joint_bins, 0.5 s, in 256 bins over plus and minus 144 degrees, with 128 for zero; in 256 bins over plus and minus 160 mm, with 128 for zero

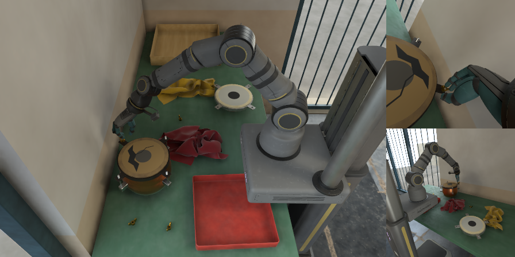R joints 11 35 0 94 45 23 -73, 591 -42 183, 4 -8 -100, 92 39 0, 16, tips 12 25 105, 18 53 106, 3 53 105. Torso joints 586. Base. Camera 338 648 945, 1 -69 -73, -100 -2 0

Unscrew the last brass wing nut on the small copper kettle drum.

83 146 79 128 127 134 206 49 128 128 128 128 128 128 128 128 128 127 128 128 128
